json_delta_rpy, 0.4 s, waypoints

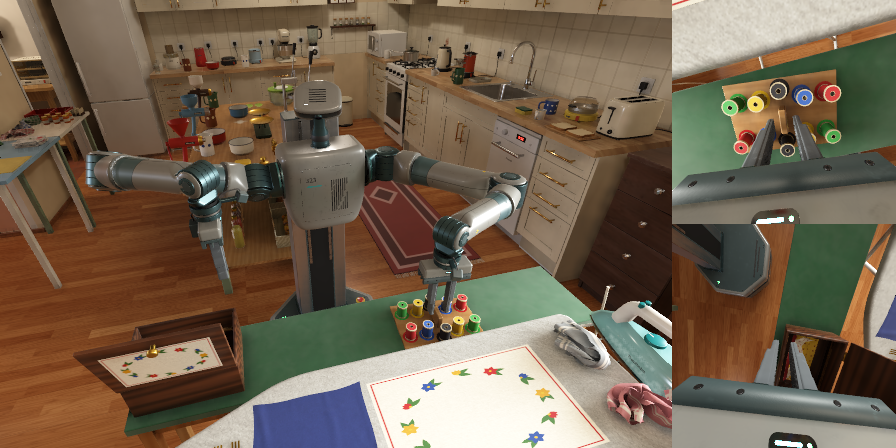R 455 -367 1036, 0 1 -100, 100 1 0, 20. L 591 194 863, 0 0 -100, -13 -99 0, 34. Base. Camera 1237 -273 1633, -81 22 -54, 28 96 -3

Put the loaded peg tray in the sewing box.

{"right": {"position": {"x": -0.1, "y": -0.1, "z": 0.0}}, "left": {"position": {"x": -0.4, "y": 0.4, "z": -28.4}, "rotation": {"roll": -0.1, "pitch": -0.1, "yaw": 0.2}}}
